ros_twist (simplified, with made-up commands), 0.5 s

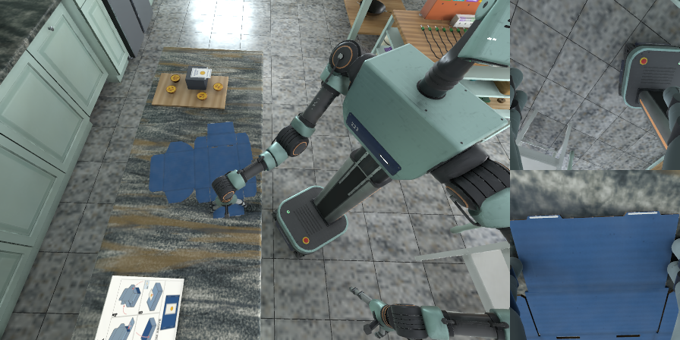R 575 -156 892, 1 0 -100, 94 -33 1, 126, tips 0 -78 144, 12 77 145, -12 77 144. L 313 442 979, 0 0 -100, 0 -100 0, 126, tips 0 75 145, 12 -74 147, -12 -74 147. Base. Camera 647 166 1910, -24 -38 -89, -88 48 3

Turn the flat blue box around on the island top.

right_twist: {linear: {x: -0.065, y: -0.029, z: -0.002}, angular: {x: 0.01, y: 0.00, z: 0.70}}
right_gripper: {position: 0.124}
right_thumb: {thumb_x: 0.000, thumb_y: 0.000, thumb_z: 0.000}
right_index: {index_x: 0.000, index_y: 0.000, index_z: 0.000}
right_middle: {middle_x: 0.000, middle_y: 0.000, middle_z: 0.000}
left_twist: {linear: {x: 0.000, y: 0.000, z: 0.000}, angular: {x: 0.00, y: 0.00, z: 0.00}}
left_gripper: {position: 0.126}
left_thumb: {thumb_x: 0.000, thumb_y: 0.000, thumb_z: 0.000}
left_index: {index_x: 0.000, index_y: 0.000, index_z: 0.000}
left_middle: {middle_x: 0.000, middle_y: 0.000, middle_z: 0.000}
cmd_vel: {linear: {x: 0.000, y: 0.000}, angular: {z: 0.000}}
